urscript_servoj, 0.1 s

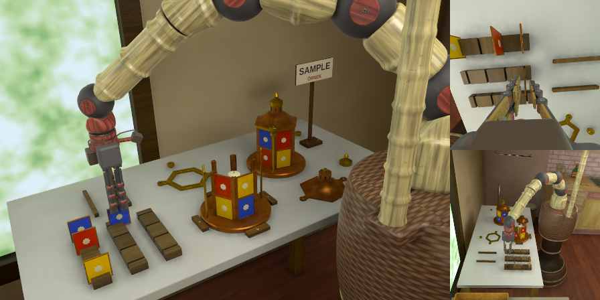R joints -46 47 24 58 -1 51 -40, 544 536 864, 0 -1 -100, 100 -5 0, 21. Torso joints 257. Base. Camera -402 743 1444, 78 -45 -43, -52 -86 -5
servoj([-0.8082, 0.8144, 0.4245, 1.0103, -0.0104, 0.8908, -0.7028])
rq_move(214)
set_torso([0.257])
set_base([0.000, 0.000, 0.0000])

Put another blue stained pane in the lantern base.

servoj([-0.8053, 0.8178, 0.4346, 1.0145, -0.0050, 0.8637, -0.7091])
set_base([0.000, 0.000, -0.0001])
